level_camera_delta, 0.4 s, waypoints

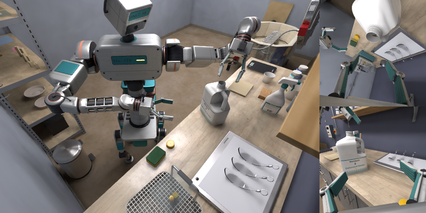R 68 653 637, 99 12 -7, -5 -18 -98, 144. L 350 493 719, -35 73 -59, 91 12 -40, 81. Camera 824, 0 70 71, 100 1 0

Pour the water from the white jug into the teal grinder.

R507515488518520483501 L512496569514512479500
